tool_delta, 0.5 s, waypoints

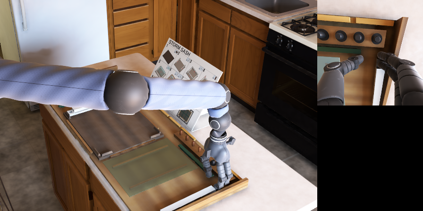R 218 1108 1213, 0 100 0, 54 0 -84, 39, tips 0 -30 177, 15 29 179, -15 34 179. Base. Camera 1150, 0 54 84, 100 -1 0

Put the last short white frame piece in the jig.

R500474502501500500496t500500500i500499499m500491499 B500500500
